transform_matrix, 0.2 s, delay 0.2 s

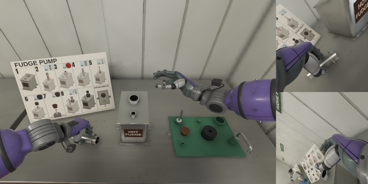R 519 -128 1091, 6 100 -1, 100 -6 0, 46, tips 15 16 125, 23 77 126, 6 77 126, -10 40 66. L 429 191 872, 1 2 -100, -92 40 0, 24, tips 17 -26 124, 23 -66 125, 6 -65 125, -10 -43 56. Base. Head -6 43. Camera 115 -8 1415, 73 -7 -68, -10 -100 0
right matrix: 0.003 0.998 0.057 0.519 0.012 -0.057 0.998 -0.128 1.000 -0.002 -0.012 1.091; gripper: 0.046; thumb: 0.015 0.016 0.125; index: 0.023 0.077 0.126; middle: 0.006 0.077 0.126; ring: -0.010 0.040 0.066
left matrix: -0.396 -0.918 0.010 0.429 -0.918 0.396 0.024 0.191 -0.026 0.001 -1.000 0.872; gripper: 0.024; thumb: 0.017 -0.026 0.124; index: 0.023 -0.066 0.125; middle: 0.006 -0.065 0.125; ring: -0.010 -0.043 0.056
base: 0.000 0.000 0.000
head: -0.100 0.750

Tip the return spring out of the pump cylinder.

right matrix: 0.008 0.998 0.065 0.519 -0.003 -0.065 0.998 -0.128 1.000 -0.008 0.002 1.090
left matrix: -0.383 -0.918 0.100 0.428 -0.888 0.396 0.235 0.189 -0.256 0.001 -0.967 0.879; gripper: 0.009; thumb: 0.017 -0.049 0.117; index: 0.022 -0.053 0.121; middle: 0.006 -0.053 0.120; ring: -0.010 -0.042 0.056
head: -0.099 0.753
